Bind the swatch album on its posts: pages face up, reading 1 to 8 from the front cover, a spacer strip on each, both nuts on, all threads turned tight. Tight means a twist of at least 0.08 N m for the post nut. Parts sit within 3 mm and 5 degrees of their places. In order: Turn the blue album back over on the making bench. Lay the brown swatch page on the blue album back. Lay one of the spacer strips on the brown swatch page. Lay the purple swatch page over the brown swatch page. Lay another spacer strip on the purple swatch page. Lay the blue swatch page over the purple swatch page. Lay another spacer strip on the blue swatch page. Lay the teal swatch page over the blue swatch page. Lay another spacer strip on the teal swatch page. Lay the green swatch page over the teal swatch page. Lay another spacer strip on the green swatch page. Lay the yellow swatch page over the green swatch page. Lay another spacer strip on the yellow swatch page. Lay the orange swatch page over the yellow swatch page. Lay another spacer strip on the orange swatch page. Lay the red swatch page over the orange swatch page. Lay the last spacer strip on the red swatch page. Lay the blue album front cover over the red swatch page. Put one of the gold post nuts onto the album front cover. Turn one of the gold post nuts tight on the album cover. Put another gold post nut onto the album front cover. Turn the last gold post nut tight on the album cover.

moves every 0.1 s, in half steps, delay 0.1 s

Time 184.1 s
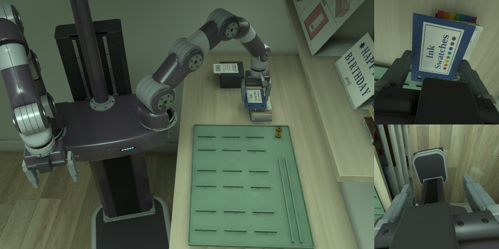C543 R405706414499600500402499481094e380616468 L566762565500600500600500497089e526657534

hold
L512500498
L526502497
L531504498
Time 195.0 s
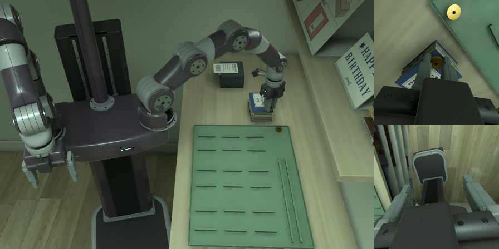C543 R405706414499600500402499481094e380616468 L581766553501600500408501460022e533664527

Re500502500 L496502498502610499500e504494502
L496502498500570500500
hold
L497502499500504500500
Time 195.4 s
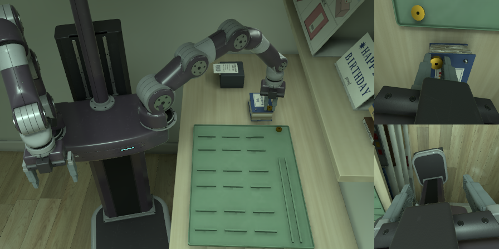C543 R405706414499600500402499481094e380617468 L580766553501600500402501522022e534663527

hold
L497502499500500500510
hold
L499502498
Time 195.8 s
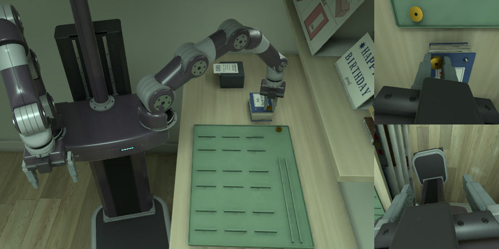C543 R405706414499600500402499481094e380617468 L580766553501600500403501523032e534663527

L499498498
L499496498500496500500
L497496499500474500500
L499498498500446500500
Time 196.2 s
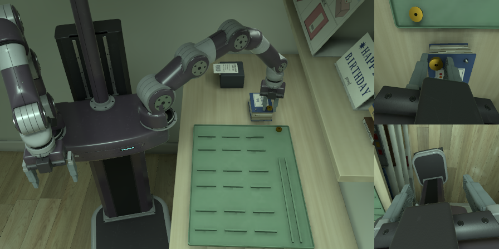C543 R405706414499600500402499481094e380617469 L580766553501600500402500522032e534663527

L500496500500416500500
L500496500500394500500
L498496501500384500500
L497496499500384500500
